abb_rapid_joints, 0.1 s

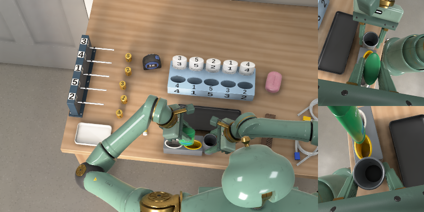R joints 71 20 -90 101 81 -61 -168, 419 74 54, 4 55 -83, 100 -8 0, 49. L joints 48 48 -41 119 -128 104 -72, 417 154 154, -4 -51 -86, -100 8 0, 27. Torso joints 287. Camera -230 206 1711, 43 3 -90, 1 -100 -3
T_ROB_R: MoveAbsJ [71.5,20.1,-90.4,101.4,80.8,-60.8,-167.6], vmax, fine, tool0;
T_ROB_R: g_MoveTo 48.5;
T_ROB_L: MoveAbsJ [48.3,48.3,-40.6,119.5,-127.9,104.0,-71.9], vmax, fine, tool0;
T_ROB_L: g_MoveTo 27.4;
Set_torso [287.0];

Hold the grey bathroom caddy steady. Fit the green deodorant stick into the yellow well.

T_ROB_R: MoveAbsJ [71.5,20.1,-90.4,101.5,80.8,-60.8,-167.5], vmax, fine, tool0;
T_ROB_R: g_MoveTo 38.3;
T_ROB_L: MoveAbsJ [48.5,45.6,-42.5,119.9,-130.3,103.5,-69.3], vmax, fine, tool0;
T_ROB_L: g_MoveTo 17.4;
